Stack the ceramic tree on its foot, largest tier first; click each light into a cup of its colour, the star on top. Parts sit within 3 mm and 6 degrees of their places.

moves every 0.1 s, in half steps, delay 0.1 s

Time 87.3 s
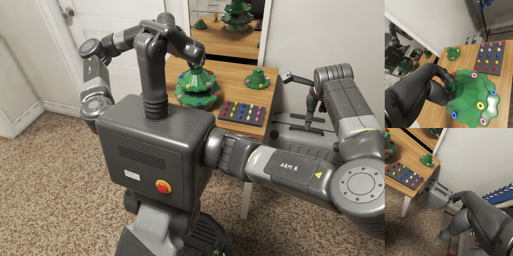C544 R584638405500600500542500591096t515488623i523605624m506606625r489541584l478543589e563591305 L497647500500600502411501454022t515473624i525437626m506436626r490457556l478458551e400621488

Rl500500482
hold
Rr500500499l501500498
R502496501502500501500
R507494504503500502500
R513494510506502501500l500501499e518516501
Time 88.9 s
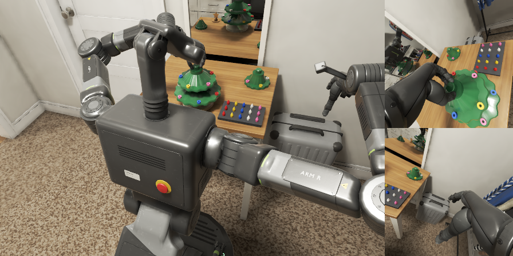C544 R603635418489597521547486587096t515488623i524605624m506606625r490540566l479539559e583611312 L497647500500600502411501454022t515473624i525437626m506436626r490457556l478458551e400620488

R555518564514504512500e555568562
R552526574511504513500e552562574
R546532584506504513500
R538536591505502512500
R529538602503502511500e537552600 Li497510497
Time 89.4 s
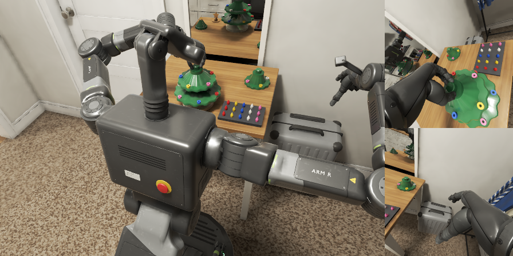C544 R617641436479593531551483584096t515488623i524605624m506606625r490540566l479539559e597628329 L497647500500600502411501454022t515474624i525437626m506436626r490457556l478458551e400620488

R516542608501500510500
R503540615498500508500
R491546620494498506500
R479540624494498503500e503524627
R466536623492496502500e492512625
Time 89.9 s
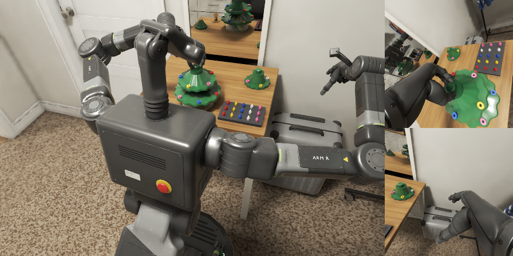C544 R621654468469590529552490585096t515488623i524605624m506606625r490540566l479539559e603641366 L497647500500600502411501454022t515474624i523437626m506436626r490457556l478458551e399620488

R456528620489496498500e484504624
R445524616489494496500e474500621
R438520612488494493500e466494619
R433514604487494490500e457490611
R429510595489494487500e453482605
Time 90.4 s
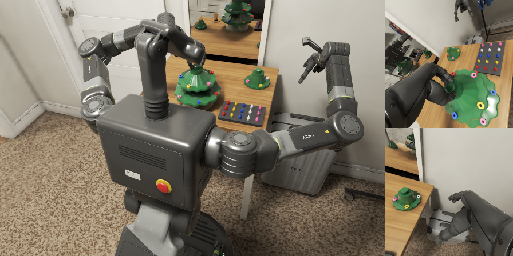C544 R610661495469593519548498588096t515488623i524605624m506606625r490540566l479539559e599641391 L497647500500600502411501454022t515474624i523437626m506436626r490457556l478458551e399620488

R427504587490496485500
R427496578490496485500
R430494568488496484500
R433490560491496483500
R435488553492496482500
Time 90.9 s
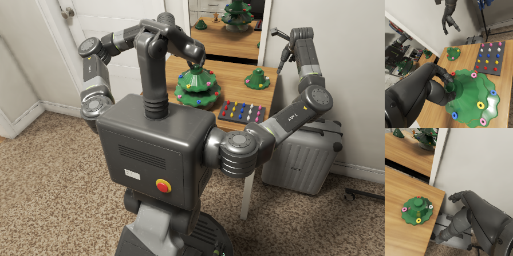C544 R592663517479598508543502590096t515488623i524605624m506606625r490540566l479539559e585636415 L497647500500600502411501454022t515474624i523437626m506436626r490457556l478458551e399620488

R440484544494498483500
R447484536495498485500
R456484528496498486500
R462486522496498486500
R467488518497498489500 Lt500479494
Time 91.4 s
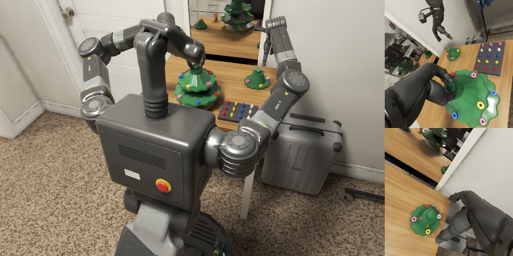C544 R578659529494600501541501591096t515488623i524605624m506606625r490540566l479539559e569629430 L497647500500600502411501455022t515474624i523437626m506436626r490457556l478458551e399620488

R474490513498500492500
R484490507
R492494502499500497500
R496496500501500498500
R497498498 Lt500480494
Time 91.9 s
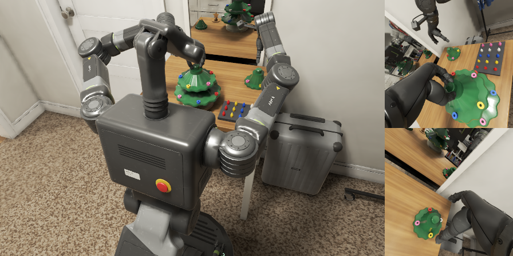C544 R573658532500600499541501591096t515488623i524605624m506606625r490540566l479539559e565627432 L497647500500600502411501455022t515473624i523437626m506436626r490457556l478458551e399620488

hold
hold
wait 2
R500496496
R499496495
hold
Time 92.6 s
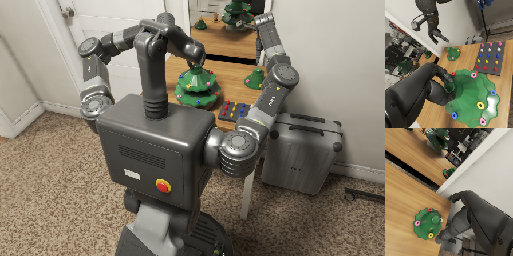C544 R573658532500600500541500591096t515488623i524605624m506606625r490540566l479539559e566627432 L497647500500600502411501454022t515473624i523437626m506436626r490457556l478458551e399620488

hold
hold
R499504497t500505501i500491501m500494500 L498500499t499490497i499505498m500505498
R499512497t500511501i500486501m500489500 L498498499t499500500i500501500m500501500
R499516497t500511501i500486500m500488500 Lt500501500i500499500m500499500
R499514497t500513500i500489500m500488500 Lt500501500i500498500m500498500
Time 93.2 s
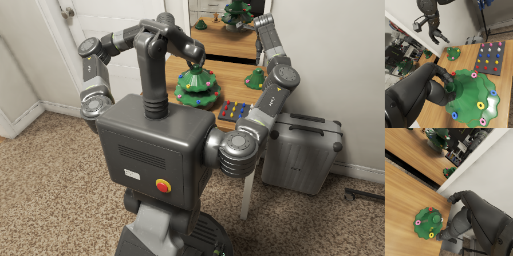C544 R573660531500600500541500591086t515495624i524594626m506598625r490540566l479539559e566628432 L497647500500600502411501454024t515475624i524436626m506435626r490457556l478458551e399620488

R499514497t500512500i500488500m500488500 Lt500502500i500498500m500498500
R500516496t500512500i500494500m500488500 L498496499t500502500i500498500m500497500
R500516496t500506500i500495500m500495500 L499486497t500507500i499490500m500491500r500502503l501502502
R500516496t500504500m500495500 L499472497t500507500i500489500m500491500r500503504l500501502
R499514497500498500500t500503500i500497500m500498500 L498462499t500505500i500492500r500502506l501502505
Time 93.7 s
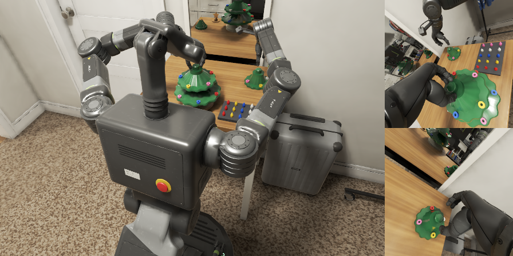C544 R573664531500600500541500591057t515511624i524582625m506583625r490540566l479539559e567631431 L497645500500600502411501454036t515480625i523428626m506428626r490458558l478459552e399620487

R499516497t500512499i499493499m500493499r500501498l500500498 L491462504498502499500i500498499m500497499l500500504
R498516496t500501500i500499500m500499500r500501500l501500500 L473476515497502498500l500501503
R498516496t500499500i500502500l500500501 L452494528492504498500r500500502l500500502
R499514497r500500501 L434516538487506495500r500500502
R499514497 L419532548482508494500r500500502l501500502
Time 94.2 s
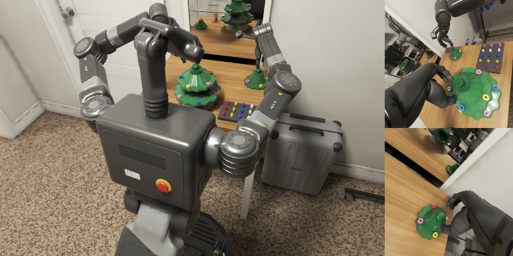C544 R573669531500600500540500592050t515515624i524579625m506580625r490541566l479539559e568634431 L490640504502600498410500456044t515483624i523424625m506424625r490460563l478460557e396619486

Re500500500 L413542551479508492500r500500502
R499502497 L411546555477510491500r500500502
L411548555477510491500l500500501e453534477
L412548553477512491500
L412548553477512491500
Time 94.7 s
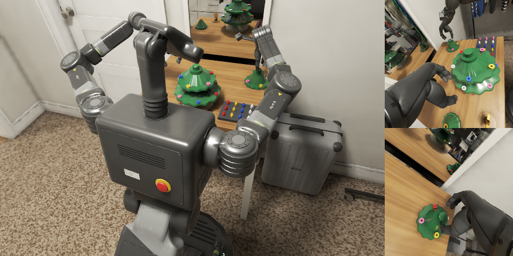C544 R572670531500600500540500592052t515514624i524580625m506580625r490540566l478539560e568634430 L465653519509597476406500465044t515483625i523424625m506424625r490460566l479460559e379631480

L414548552477510491500
L421542549481508493500
L433538540486508496500
L450528531492506498500
L466518519494504499500
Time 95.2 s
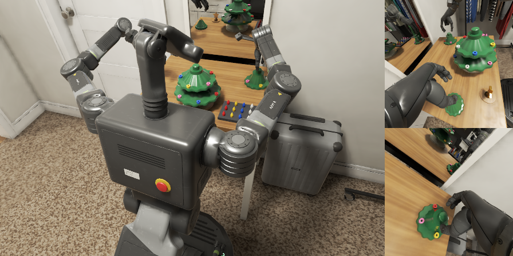C544 R572671531500600500540500592052t515514624i524580625m506580625r490540566l478539560e568634430 L447664529512591461404500472044t515483625i523424625m506424625r490460566l478460559e378636479

L482508508
hold
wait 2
L501496498
Rt500503500i500497500m500497500
R502510497t500509500i500492500m500492500
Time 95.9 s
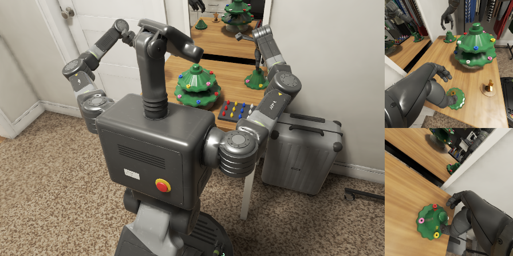C544 R572671531500600500540500592051t515514624i524580625m506580625r490540566l478539560e568634430 L444665532512591459404500473044t515483625i523424625m506424625r490460566l478460559e380637480

R504522498t500513500i500488500m500488500
R504528498500502500500t500511500i500488500m500488500
R502526497t500510500i500489500m500489500
R499518497t500503499i500498500m500497499r500500499l501500499
R500512496t501506498i499498499m500498498r500500498l501500498
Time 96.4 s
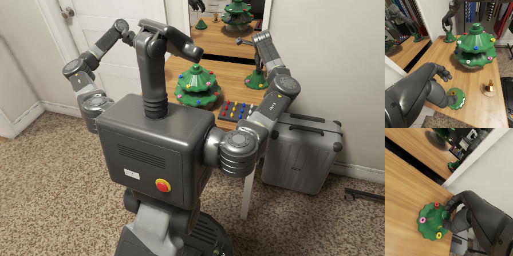C544 R573676531500600500541500591025t515526625i524566626m506565626r490540566l478539560e568637430 L444665532512591459404500473044t515483625i523424625m506424625r490460566l478460559e380637480

Rt501511497i499496498m500496498r500500497
Rt501511498i499494499m500494499r500500497l500500498
Rt501511498l500500498
Rt501513497i499494499m500494498r500501498
Rt501514497i499494498m500493498
Rt501515496i499493498
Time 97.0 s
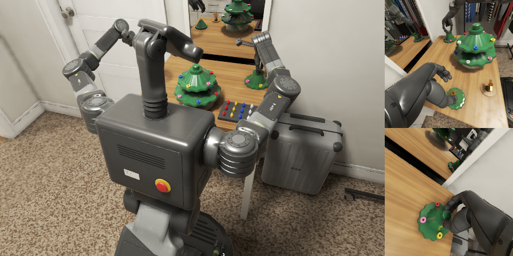C544 R573677531500600500541500591023t515527624i523565625m506565625r490541562l479539556e568638430 L444665532512591459404500473044t515483625i523424625m506424625r490460566l478460559e380637480

R502496497t501516496m500493498r500500499l500501499
R502488497t501517495i499492498m500492497
R499472497t501518495m500491497r500500499
R494454494t502519494i499491497r500500499l500500499
R481434489502498501500t502520494i499490497m500490496
R472422484502496501500t502521493r500500499
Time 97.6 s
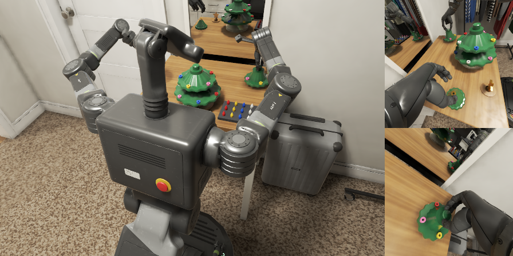C544 R571669531500600500541500591023t515528624i524565625m506565625r490541561l478540555e569634430 L444665532512591459404500473044t515483625i523424625m506424625r490460566l478460559e380637480

R457414478500496500500t502522493i498489497m499489496r500501499l501500499e503458499
R446412473500496500500t502523493m499488496e501456498 Le502494501
R438414471500494500500t502524492i498488496m499488495r500501499e497460501
R434414471500494500500t502525491m500487495r500500499l500501499e492460502
R430424469499494502500t502526491i498487496r500500498
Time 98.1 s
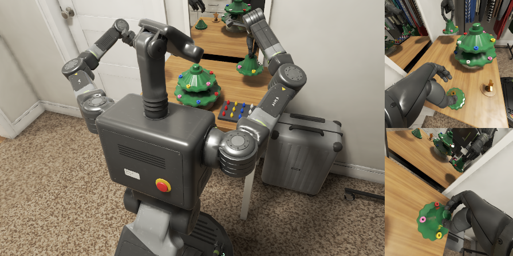C544 R559650526500600501537499593022t515528624i524565625m506565625r490542560l479540554e570626429 L444665532512591459404500473044t515483625i523424625m506424625r490460566l478460559e379636480

R425426466499494502500t502527490l500501499
R422432464500494500500t503528489i498486495m499486494r499501498l500500499
R418436462500492500500t503529489m499485494l500500499
R415444460499492502500l500500499
R410450460499494502500t502528490m500486494r500501499
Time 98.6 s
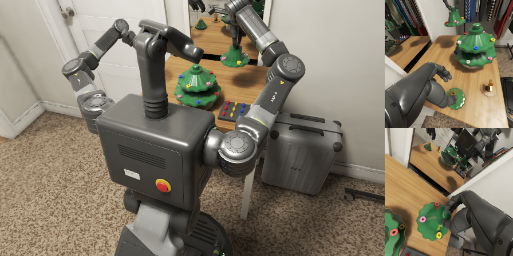C544 R539633517500600500532500595022t515528624i524565625m506565625r490543557l478541552e567618430 L444665532512591459404500473044t515483625i523424625m506424625r490460566l478460559e379637480

R410458460500494500500t502527490i498487496l500500499
R408464459500494500500t502526490m500487494e468472512
R405468457500494500500t502526491i498488496r500500499e466472511
R407472458500494500500t502525491m499487495e462464510
R413480459m499488495e465460505
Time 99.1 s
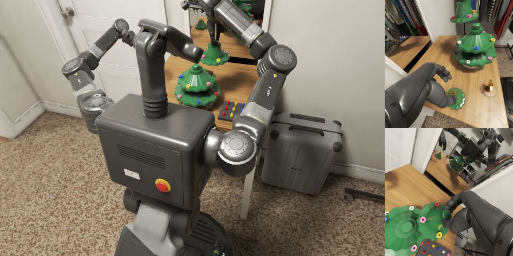C544 R512624506500600500526500597022t515528624i524565625m506565625r490543556l478541551e559609433 L444665532511591459404500473044t515483625i523424625m506424625r490460566l478460559e379636480

R422484464499496502500e464466507
R436494470e474478506
R453502477e482480499
R474510485500498500500e488486500
R487512490e497500501
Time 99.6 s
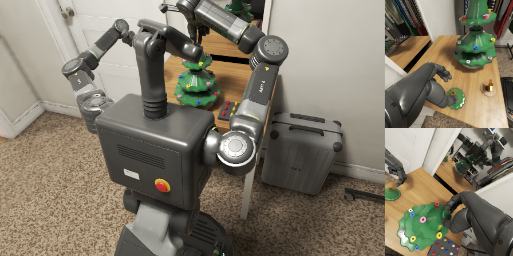C544 R497623500500600500524500597022t515528624i524565625m506565625r490543556l478541551e553603433 L444665532512591459404500473044t515483625i523424625m506424625r490460566l478460559e380636480

R499510495e497506505
Re500502500
hold
hold
hold
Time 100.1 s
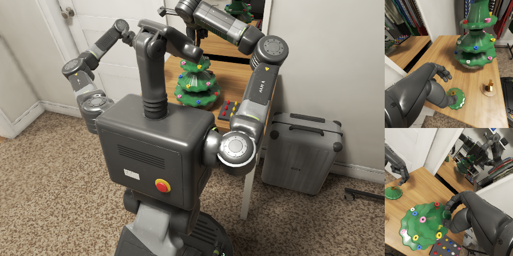C544 R497625500500600500524500597022t515528624i524565625m506565625r490543556l478541551e554603433 L444665532512591459404500473044t515483625i523424625m506424625r490460566l478460559e380637480

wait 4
R502496497
hold
hold
R502498497501500498500
R500498496502500497500
R500500496500500496500
R499500495
R500502496501502498500
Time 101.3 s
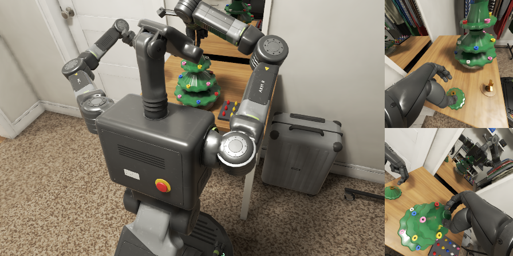C544 R497626499502600500524499597022t515528624i524565625m506565625r490543556l478541551e553603433 L444665532512591459404500473044t515483625i523424625m506424625r490460566l478460559e379636480

R502504497
R502508497
R502512497
R502512497
R502510497
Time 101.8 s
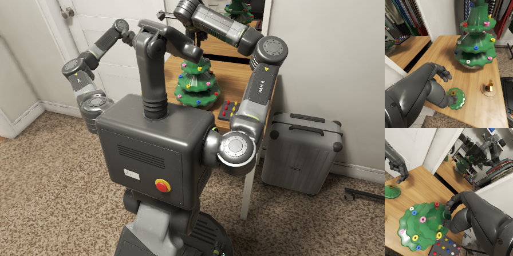C544 R497628499503600501524499597022t515528624i524565625m506565625r490543556l478541551e554604433 L444665532512591459404500473044t515483625i523424625m506424625r490460566l478460559e380636480

R502508497
R499506497
hold
hold
R502498497
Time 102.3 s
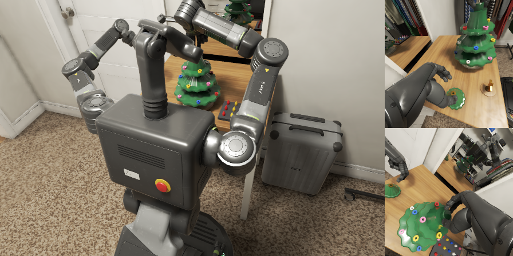C544 R497631499503600501524499597022t515528624i524565625m506565625r490543556l478541551e554606433 L444665532512591459404500473044t515483625i523424625m506424625r490460566l478460559e380636480

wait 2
Lt500503500i500495501m500505498
Lt500511501i497486502m499520487
Lt500522500i495478500m499528471
Lt500525498i493479498m500526458
Lt500519498i494484497m501513465
Lm501505482
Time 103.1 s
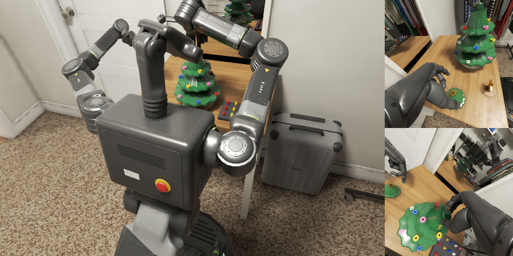C544 R497631499503600501524499597022t515528624i524565625m506565625r490543556l478541551e554606433 L444665532512591459404500473060t515503625i519403626m505452596r490460566l478460559e380636480

Rt501524492 Li499497499m501502493
Lt500501500m500500496
hold
hold
hold
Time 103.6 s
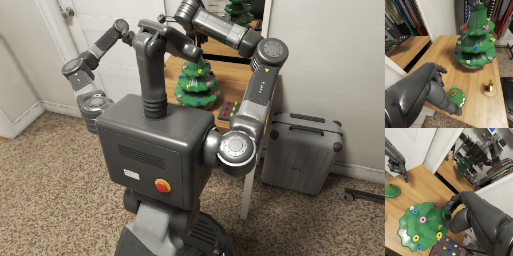C544 R497631499503600501524499597022t515528624i524565625m506565625r490543556l478541551e554606433 L444665532512591459404500473072t515512623i515395624m506457574r490460566l478460559e380636480

hold
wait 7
Rt501516496i498492498m500492497 L502502497t500491502i499510502
Rt500504499i500498499m500498499 L501504498t500486502i500515502
Rt500499500i500501500m500501500 L501506498t500485501i500516501
R502498497t500499500i500501500m500501500 L501506498t500489500i500512500
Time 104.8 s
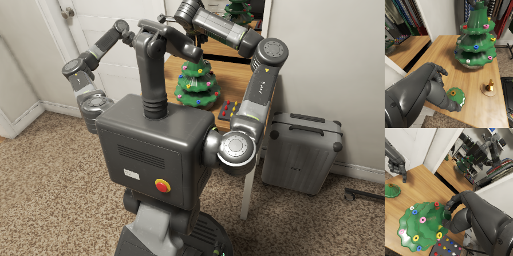C544 R497631499503600501524499597024t515527624i524566625m506566625r490543556l478541551e554606433 L444666532512591459404500473055t515502625i515406626m506456574r490460566l478460559e380637480

Rt500498500i500502500m500502500 L502508497t500491500i500511500
R502496497t500498500i500502500m500502500 L502508497t500489500i500512500
R502484497t500493500i500507500m500507500r500499502l500500501 L501506498t500489500i500512500
R502472497t500492500i500509500m500508500r500500504l501497503 L501506498t500491500i500505500
R503466495i500507500r500499504l501498505 L499506497t500491500i500505500
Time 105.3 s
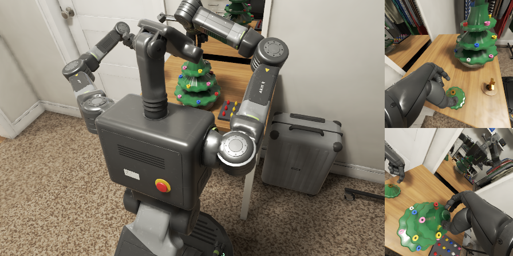C544 R497629499502600501524499597034t515522624i524571625m506571626r490542557l478541552e554605433 L444669532512591459404500473030t515485625i515425626m506457574r490460566l478460559e379638480

R507468492m501503500r500498507l501499503 L500508496t500498499i500506499
R520480486i499501500l500500502 L502506497t501485497i502521496m500500498r500500498l501500498
R535500479501500503500r500499504l500500502 L502506497t500498500i500501500m500500501r500501500l500501500
R551526472501498505500r500500502 L501506498t501490499i501507499m500500499r500500499
R561544466500498507500e572536472 L501508498t500504501i499490502m500500501r500500501l500500501
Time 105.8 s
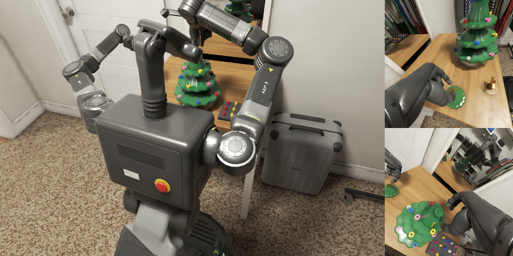C544 R502625496502600501524499597044t515517624i523576625m507576626r490540565l478539557e557604431 L444671532512591459404500473013t515474624i516436624m506457574r490460565l479461559e379639480

R567560460500500507500r500500501l501500502e578546464 L501508498
R570568459500500507500e580556458 L502508497m500500501
R571570458501500510500e581558448 L501506498
R573572457501500510500l500500501 L501508498
R573570457501500510500 L501506498
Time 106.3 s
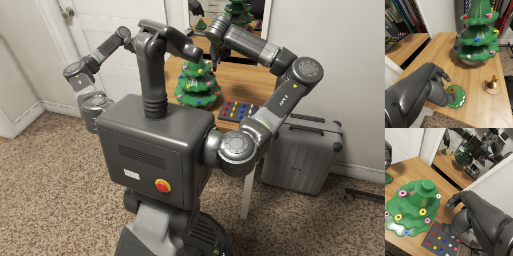C544 R519642487494600502524499597044t515517624i523576625m507576626r490540566l479539559e578616421 L444674532512591459404500473020t515477624i515429626m506457574r490460566l479461559e379640480

R572572459501500510500 L501506498
R571570458501500510500 L499502497
R571570458501500510500
R566562462502500508500
R556554468
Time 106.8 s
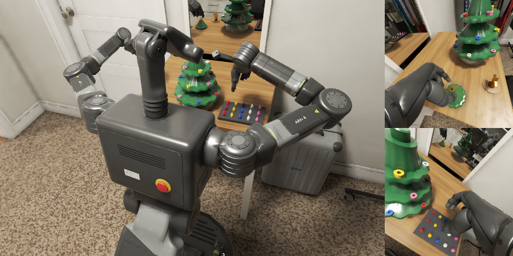C544 R537661477485599504524500597044t515517624i523576625m507576626r490540566l479539559e594632401 L444675532512591459404500473020t515477624i515429626m506457574r490460566l479461559e379640480

R542540476501500503500
R529530482 L501498498
R516514488
R506504494
hold
